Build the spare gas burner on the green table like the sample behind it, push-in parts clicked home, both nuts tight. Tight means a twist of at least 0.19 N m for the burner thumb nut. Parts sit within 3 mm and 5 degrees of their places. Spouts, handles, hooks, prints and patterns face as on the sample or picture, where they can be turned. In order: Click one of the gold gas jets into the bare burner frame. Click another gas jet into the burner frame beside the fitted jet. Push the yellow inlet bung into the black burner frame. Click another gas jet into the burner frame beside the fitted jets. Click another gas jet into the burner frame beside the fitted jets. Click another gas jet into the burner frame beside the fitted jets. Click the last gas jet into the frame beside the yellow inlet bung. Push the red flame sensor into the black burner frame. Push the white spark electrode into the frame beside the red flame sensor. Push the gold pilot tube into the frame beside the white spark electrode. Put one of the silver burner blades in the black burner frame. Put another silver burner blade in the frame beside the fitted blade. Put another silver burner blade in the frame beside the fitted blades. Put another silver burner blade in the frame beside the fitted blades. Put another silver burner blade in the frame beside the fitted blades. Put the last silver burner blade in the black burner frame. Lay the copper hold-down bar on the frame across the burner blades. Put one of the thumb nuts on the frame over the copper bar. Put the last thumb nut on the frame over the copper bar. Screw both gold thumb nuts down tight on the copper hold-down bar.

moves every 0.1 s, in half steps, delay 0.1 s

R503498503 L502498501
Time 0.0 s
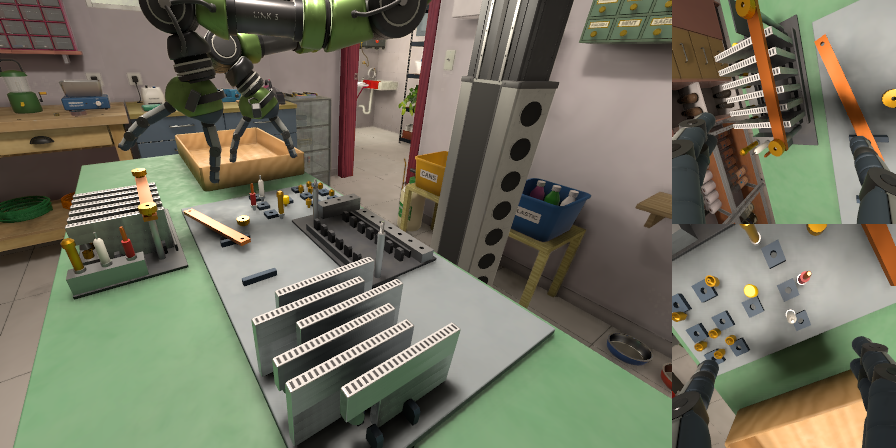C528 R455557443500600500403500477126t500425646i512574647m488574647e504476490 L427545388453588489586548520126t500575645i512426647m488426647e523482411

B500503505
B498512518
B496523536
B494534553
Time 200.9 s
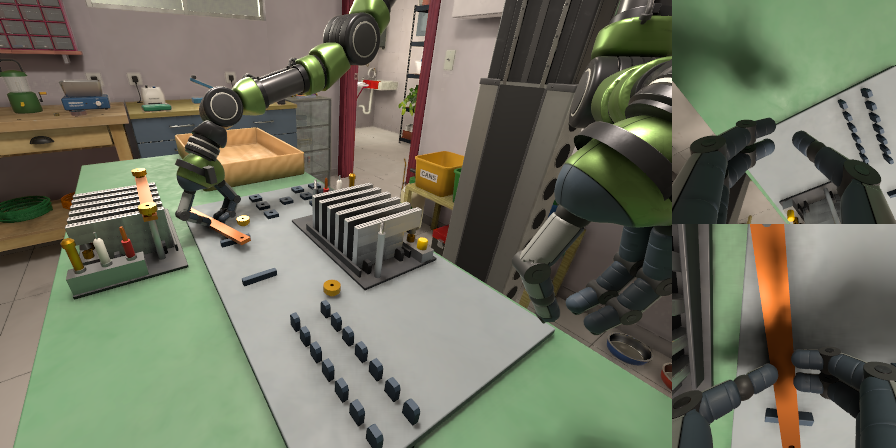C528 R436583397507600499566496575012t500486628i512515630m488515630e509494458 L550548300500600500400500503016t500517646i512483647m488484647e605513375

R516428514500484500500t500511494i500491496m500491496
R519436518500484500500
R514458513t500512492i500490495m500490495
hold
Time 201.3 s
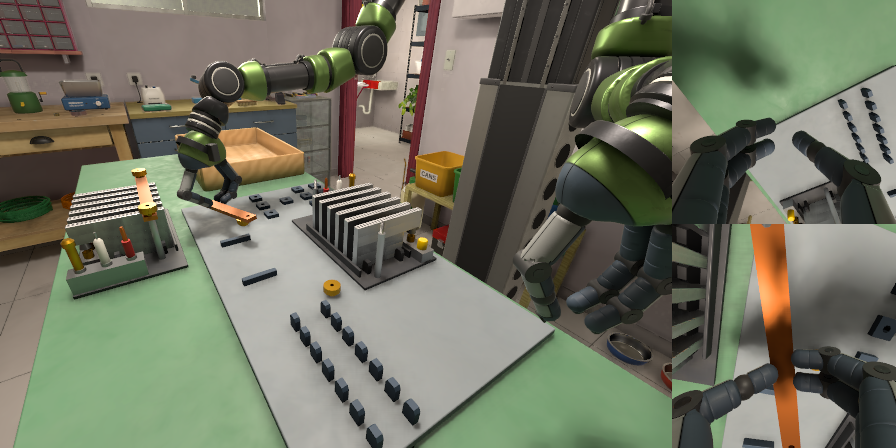C528 R438572399507600499559497581012t500486628i512515631m488515631e515499462 L550548300500600500400500502016t500517646i512483647m488484647e605513375

R500494502500498500500
hold
R500496502
hold
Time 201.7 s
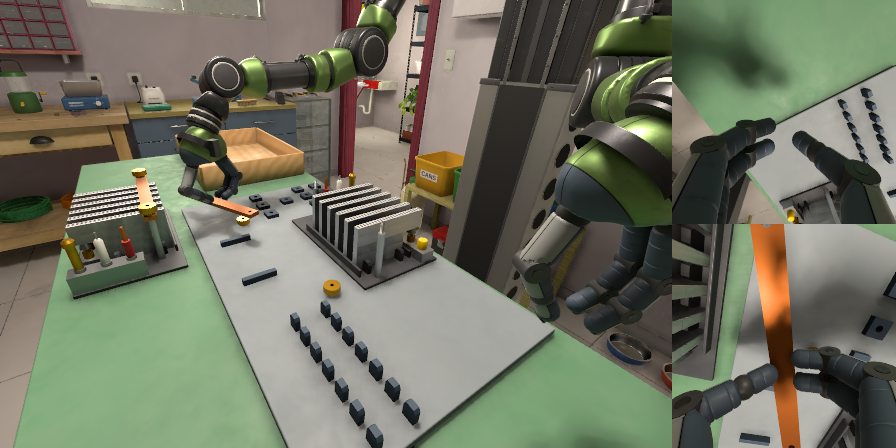C528 R438571399507600499558496581012t500486628i512515630m488515630e515500463 L550548300500600500400500503016t500517646i512483647m488484647e605513375

hold
R505492503500494500500
R507488502500486500500
R511480503500474500500
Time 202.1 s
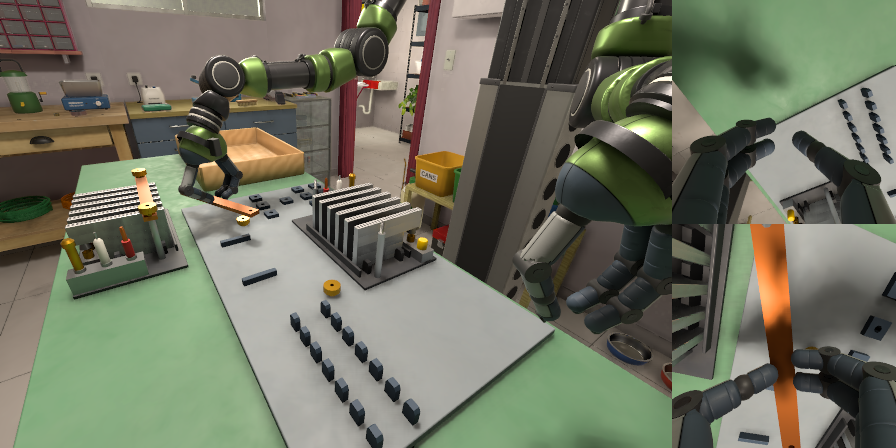C528 R439570399507600500557496582012t500486628i512515630m488515630e515500463 L550548300500600500400500503016t500517646i512483647m488484647e605513375

R518470506502460500500
R526460506506442499500
R533448506512424497500
R542442504520410497500
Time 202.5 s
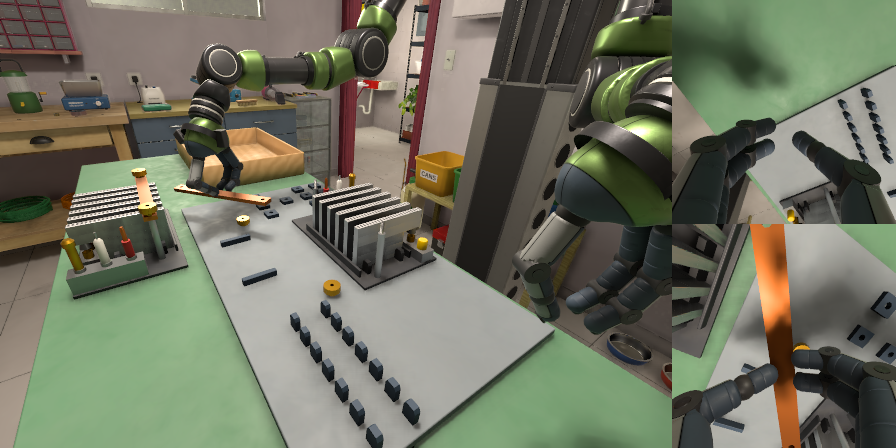C528 R442566400507600503534494594012t500486628i512515631m488515630e516501464 L550548300500600500400500503016t500517646i512483647m488484647e605513375

R551438499525400500500
R562442492530394503500
R567448489533392508500
R567458487536392513500
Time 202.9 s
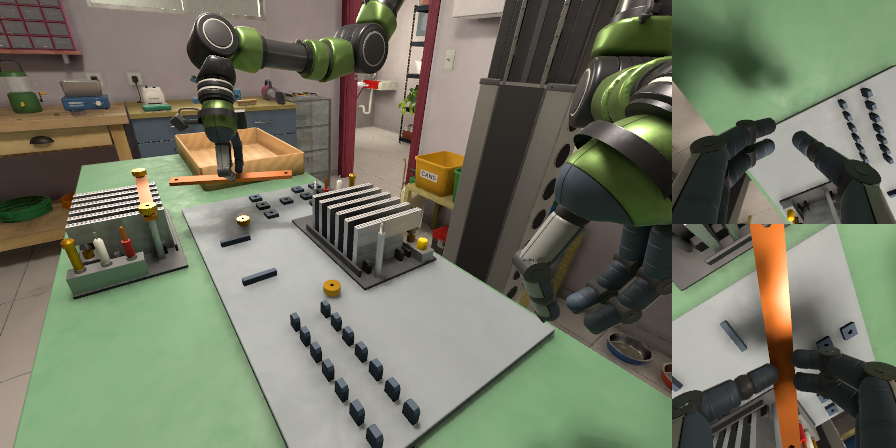C528 R450557400499598520478480596012t500486628i512515630m488515630e515498460 L550548300500600500400500502016t500517646i512483647m488484647e605513375

R563466488536392520500
R557476489531392525500t500513491m500490495
R553484490528392530500
R549490491521392532500
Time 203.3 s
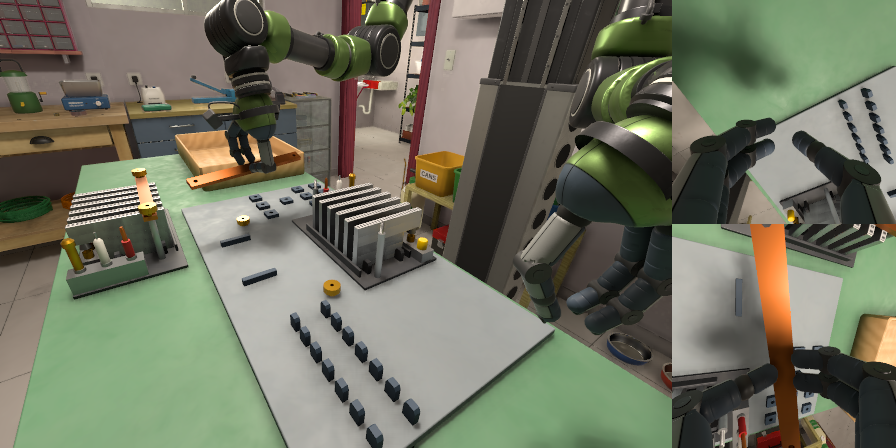C528 R459551398471591530431458560012t500486628i512515631m488515631e521499455 L550548300500600500400500503016t500517646i512483647m488484647e605513375

R547492492515394535500
R548494494508394533500
R546496494504394532500
R544498495499392527500
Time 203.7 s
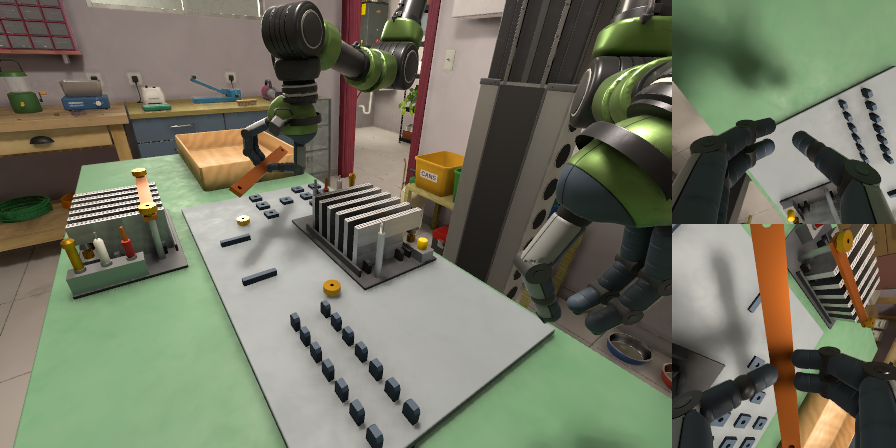C528 R466550395441580509420440507012t500486628i512515631m488515631e534507460 L550548300500600500400500503016t500517646i512483647m488484647e605513375

R540498494495392522500
R540498494494392516500
R538496494493394512500
R537496493495394505500
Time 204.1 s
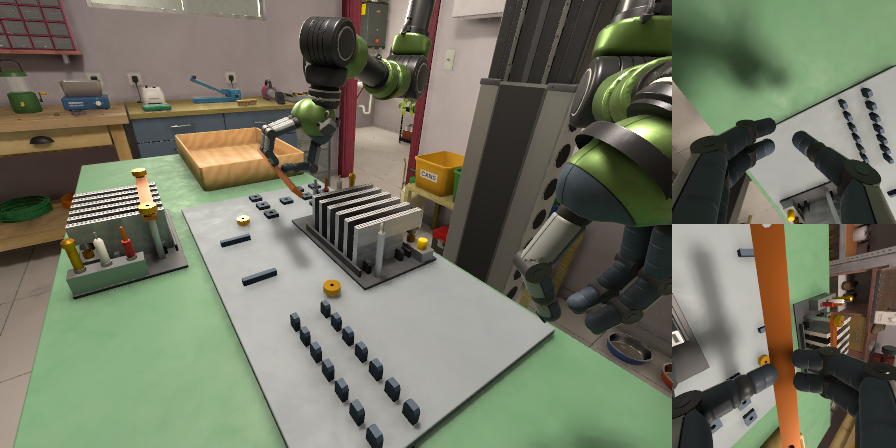C528 R473550393438572467439430463012t500486628i512515631m488515631e545514472 L550548300500600500400500503016t500517646i512483647m488484647e605513375

R535496493498394500500
R534496489503394497500
R534496489509394496500
R534494487517394496500
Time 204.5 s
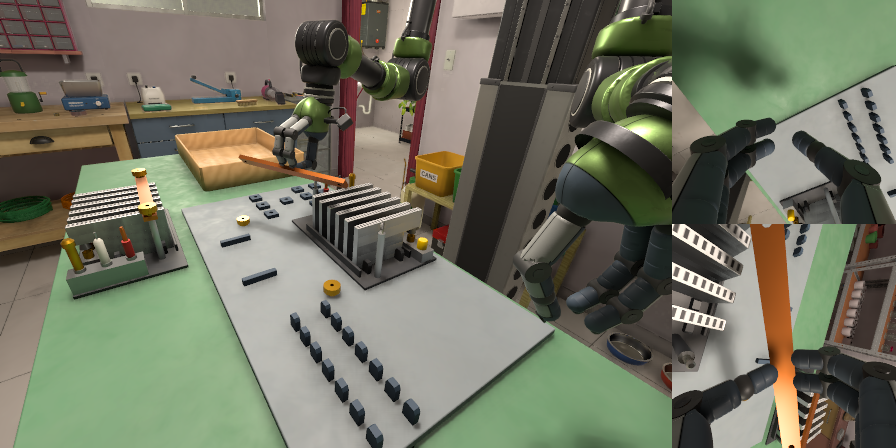C528 R480550390469571437472430435012t500486628i512515631m488515631e547515479 L550548300500600500400500503016t500517646i512483647m488484647e605513375

R533494485522394496500
R533494483529394501500
R535496483533394506500
R539496482536394513500
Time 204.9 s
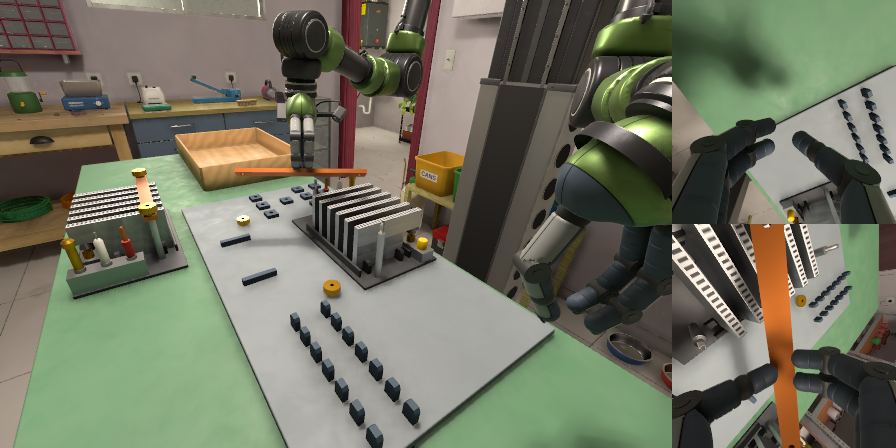C528 R486550387509580441516440422012t500486628i512515631m488515631e540513472 L550548300500600500400500503016t500517646i512483647m488484647e605513375

R539498482536394520500
R541498481536394526500
R541500483533394531500
R543502483526396537500
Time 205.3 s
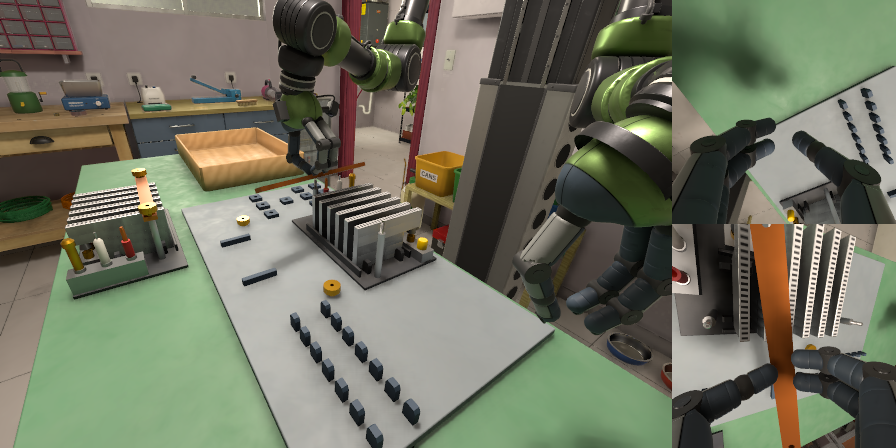C528 R492550384527592471567460438012t500486628i512515631m488515631e537508461 L550548300500600500400500503016t500517646i512483647m488484647e605513375

R544504485521396540500
R542506485513396542500
R540508488507396542500
R535510491499400535500
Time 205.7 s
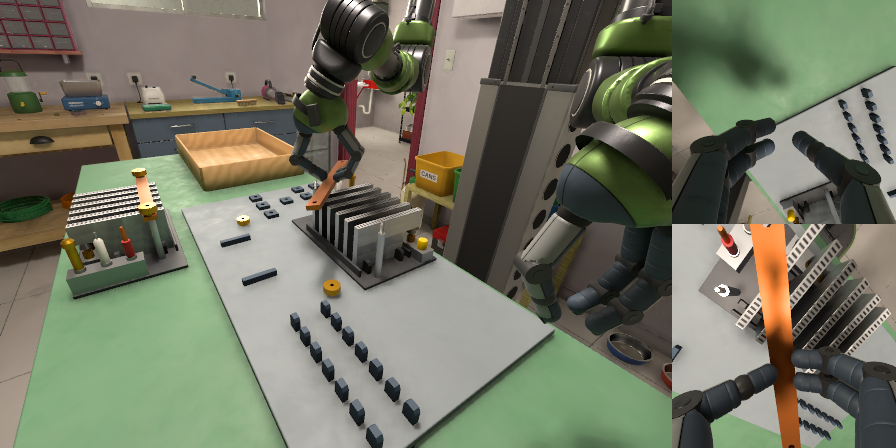C528 R499552381515599497598485487012t500486628i512515631m488515631e543508458 L550548300500600500400500502016t500517646i512483647m488484647e605513375

R530510495495408528500
R524510496495424520500
R518508497495438514500
R512506499496456507500
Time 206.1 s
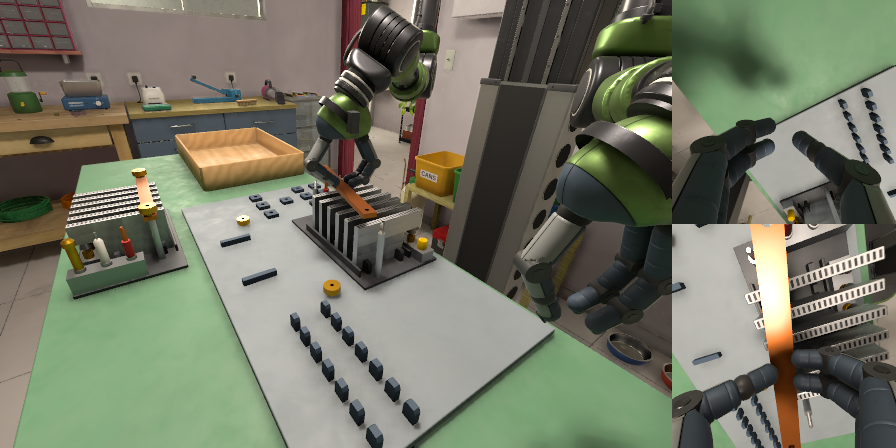C528 R504554380499600499593501538012t500486628i512515631m488515631e549512466 L550548300500600500400500503016t500517646i512483647m488484647e605513375

R508502500497470503500
hold
hold
hold
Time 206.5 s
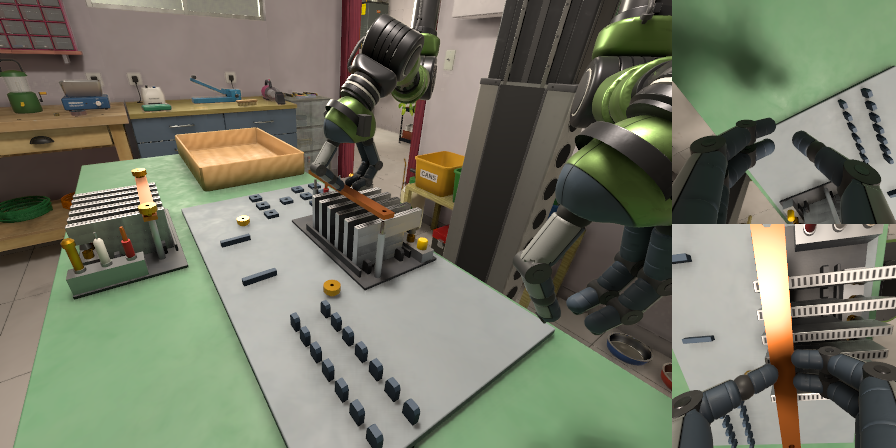C528 R505555379497600498585504553012t500486628i512515631m488515631e551514470 L550548300500600500400500503016t500517646i512483647m488484647e605513375

Rt500514490i500490496m500490495
hold
hold
R500504502501500498500
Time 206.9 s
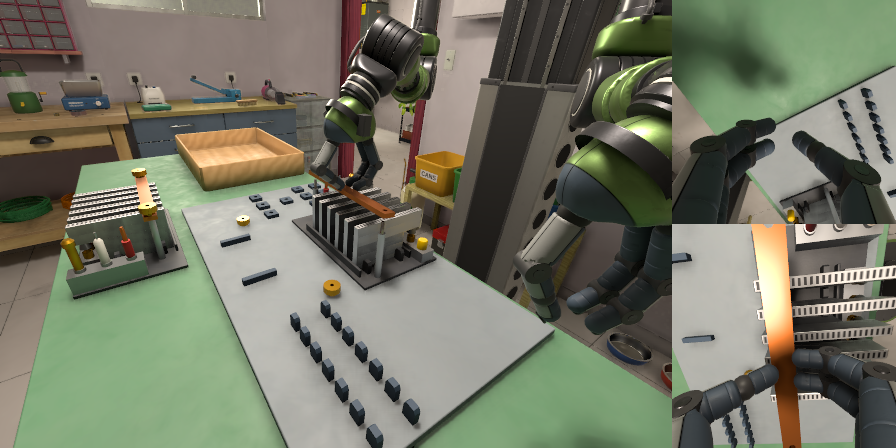C528 R505555379497600498585504553012t500487627i512516632m488516632e551514470 L550548300500600500400500502016t500517646i512483647m488484647e605513375

R499508502503500495500
R499510502503500495500
R499510502t500512492i500488493
R501510504
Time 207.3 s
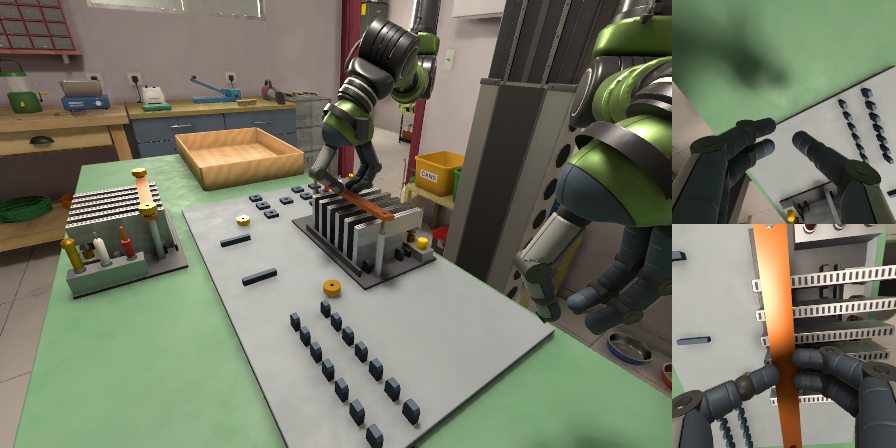C528 R505556379499600499585501553011t500487627i512516632m488516632e550513469 L550548300500600500400500503016t500517646i512483647m488484647e605513375

R501510504
hold
hold
hold
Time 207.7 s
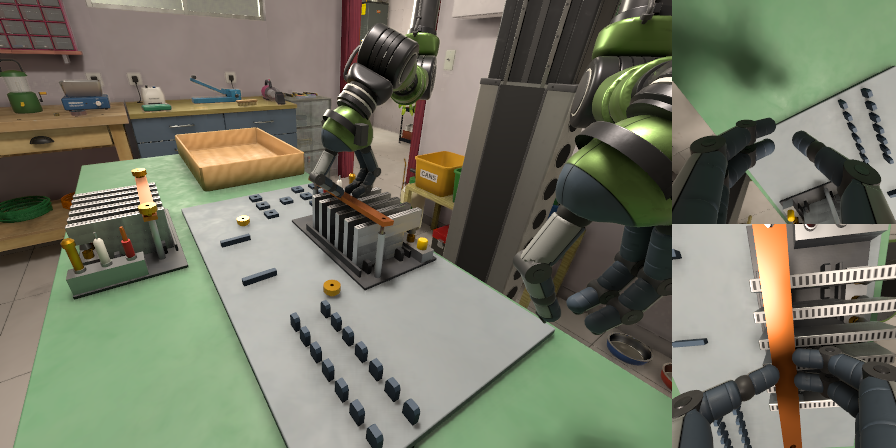C528 R505558379500600499585501553011t500487627i512516632m488516632e550513469 L550548300500600500400500503016t500517646i512483647m488484647e605513375

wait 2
R500504502509500487500
R498510500516500475500
R498514500516500475500t500511493m500488493
R498516500
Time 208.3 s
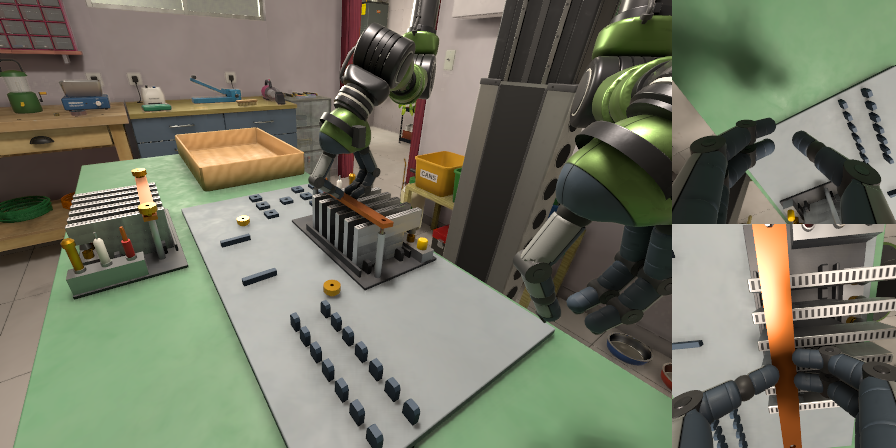C528 R505559379505600503585494553011t500487627i512516632m488516632e549512466 L550548300500600500400500503016t500517646i512483647m488484647e605513375

R500512502
R501508504
hold
hold
